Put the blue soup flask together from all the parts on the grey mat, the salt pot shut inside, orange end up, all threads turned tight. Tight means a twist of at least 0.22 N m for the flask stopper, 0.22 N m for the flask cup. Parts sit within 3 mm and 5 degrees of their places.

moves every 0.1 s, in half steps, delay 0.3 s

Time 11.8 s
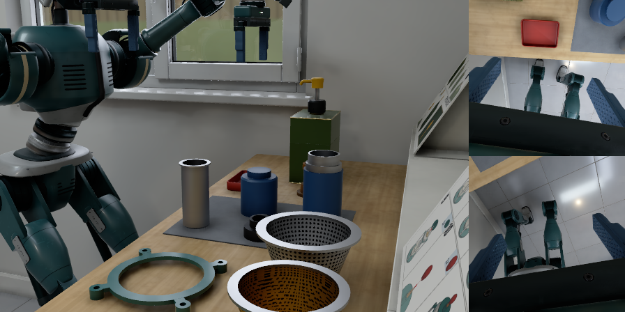C514 R436509523500600500450500413110e368468495 L510518576500600501450501413110e480475644

hold
B503498499
B510493496
B519487493
B527480490
B535475487
B541470485
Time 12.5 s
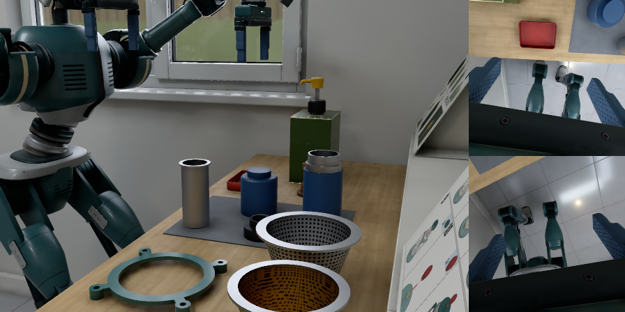C514 R437508520500600499449500414110e368468493 L511518573500600500449500414110e481475642

B546468483
B548466482
B547466483
B545467483
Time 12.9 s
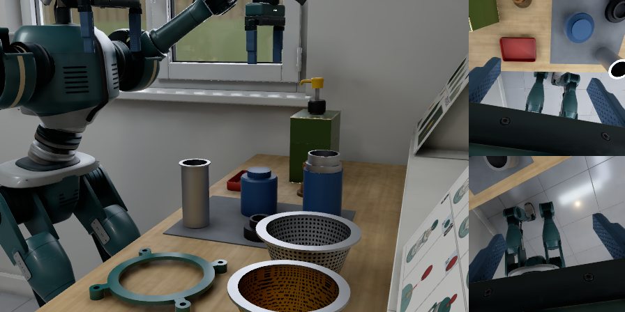C514 R440508503500600500446500416110e371468477 L516518552500600500446500416110e489475621

B541470484
B536474486
B529479489
B520486493
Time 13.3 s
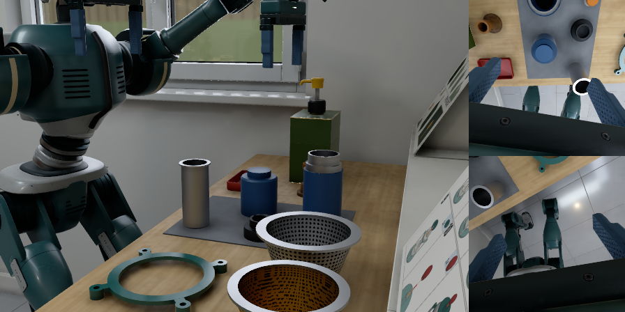C514 R445509472500600500441500419110e375468453 L524518517500600501441501419110e500475591

B512492496
hold
hold
hold
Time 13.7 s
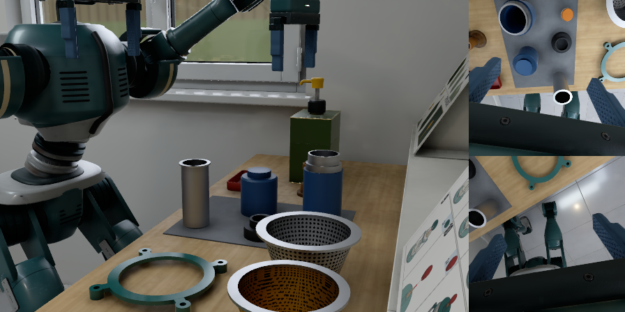C514 R447509457500600500439500421110e376468439 L527518499500600501439501421110e506475572

hold
hold
hold
hold
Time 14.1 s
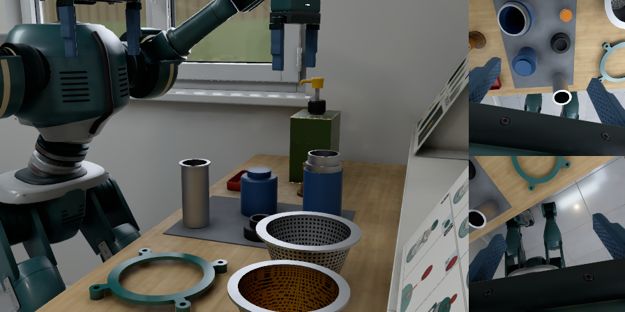C514 R447508457500600500439500421110e376468438 L527518500500600501439501421110e507475571

L485512504500500500476
L468528507
L449544509
L433556511
L427562513
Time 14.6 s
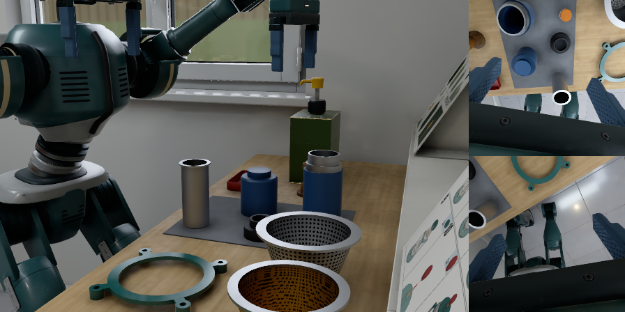C514 R447509457500600500439500421110e376468437 L526520500500600501439501421105e507475571

L424566516e503500520
L424564516e501498512
L423564514e501500504
L424566516
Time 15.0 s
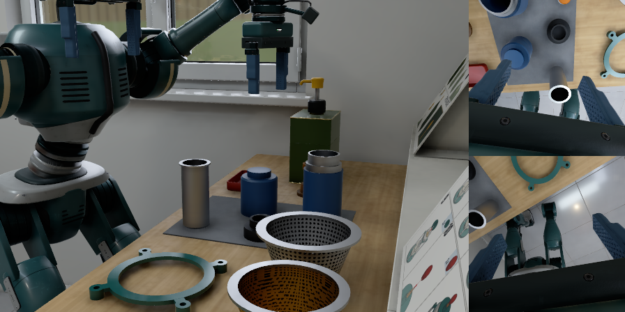C514 R447509457500600500439500421110e376468437 L515529502500600501439501421086e509476577

L424566516
L427562513
L436556512
L452542509e494498479
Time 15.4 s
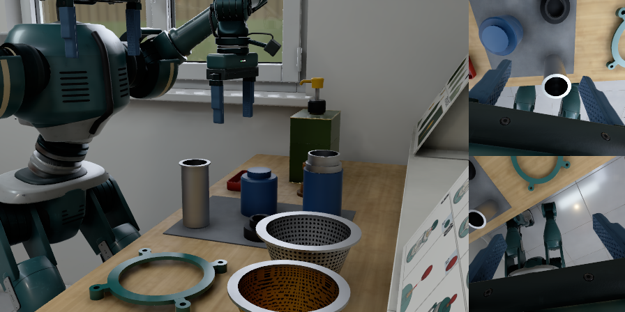C514 R447509457500600500439500421110e376468437 L495546506500600501439501421086e509476578

L469526506
L484512502
hold
hold
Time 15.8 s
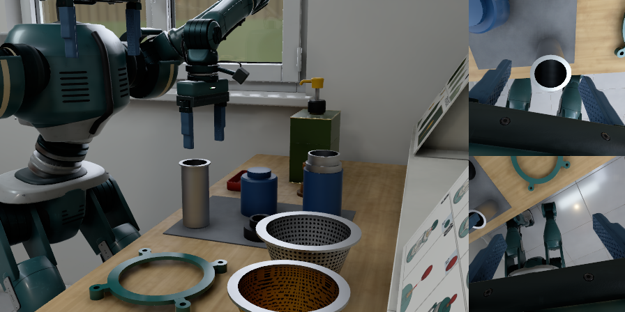C514 R447509457500600500439500421110e376468437 L482558509500600501439501421086e509477574

hold
L494508502
L490516503
L490518503
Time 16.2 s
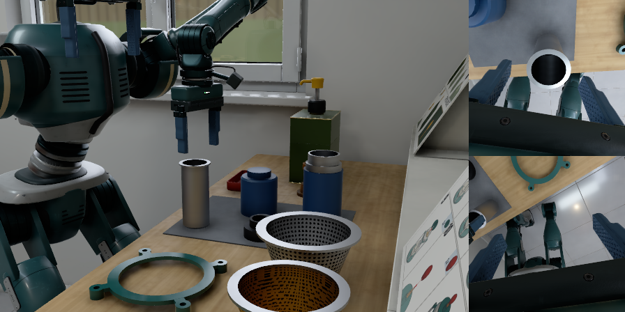C514 R447509457500600500439500421110e376468437 L480560509500600501439501421086e508477573

L491518502
L494522502
L498526501
L502522499
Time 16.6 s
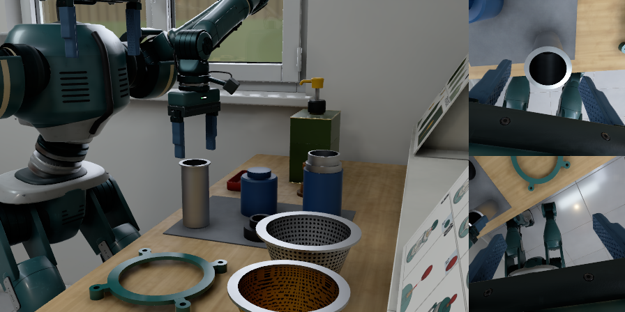C514 R447509457500600500439500421110e376468437 L478563510500600501439500421086e508477571

L502514499499500498500
L500506500
hold
hold
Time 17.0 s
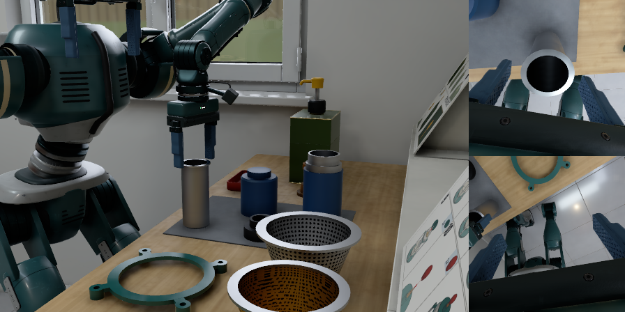C514 R447509457500600500439500421110e376468437 L477568510500600501439500421086e509479569

L500500500500500500460
L500500500500500500460
L500500500500500500460
L500500500500500500460
L500500500500500500460
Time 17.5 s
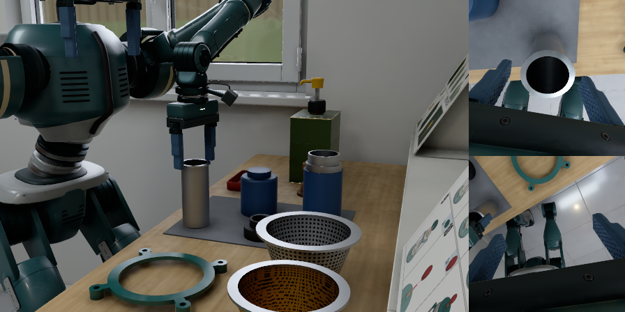C514 R447509457500600500439500421110e376468437 L477568510500600500439501421084e509479569

L500500500500500500490
L500496500500500500490
L506482501500500500490
L516462501
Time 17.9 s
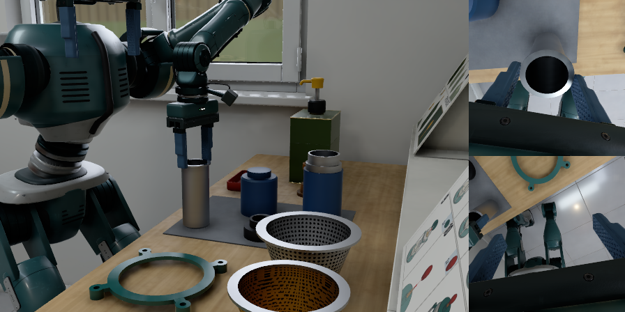C514 R447509457500600500439500421110e376468437 L477568510500600500439501421065e509479569

L535442503e499484538
L554430504e499484548
L565428505e502492549
L573430507e501496544
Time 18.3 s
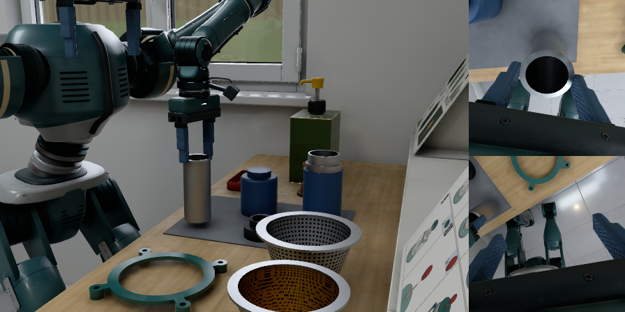C514 R447509457500600500439500421110e376468437 L479564510500600500439501421065e509478571

L576434507e501498537
L578436506e501500527
L580438506500500500500e500500520
L580442506e500500513
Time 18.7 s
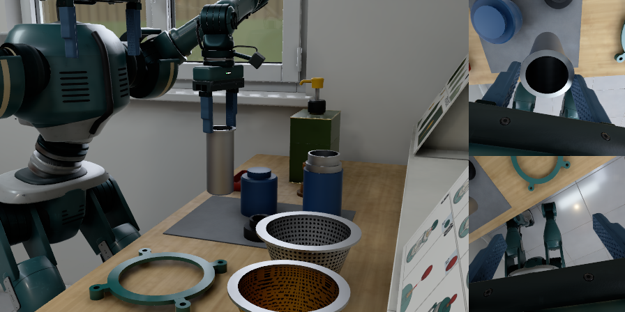C514 R447509457500600500439500421110e376468437 L493548511500600500439500421065e509476582

L583446506e501500504
L588450506
L593462506
L595478508
